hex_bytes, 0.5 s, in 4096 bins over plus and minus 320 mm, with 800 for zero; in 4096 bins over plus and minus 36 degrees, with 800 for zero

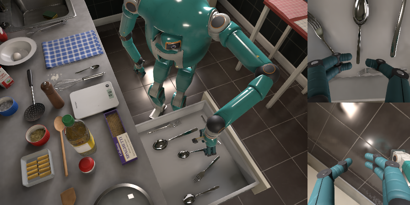R -131 1504 1269, -2 97 22, 88 13 -45, 30, tips 0 -24 146, 12 22 147, -12 22 147. L 248 1005 391, 1 100 0, -25 0 97, 28, tips 0 23 129, 12 -22 131, -12 -22 131. Base. Camera 1832, 0 84 54, 100 0 0

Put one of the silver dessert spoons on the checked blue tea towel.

800800800800800800C328008008008008008008008008007FD8008CE800800800C6E800800800800800800800800800800800800
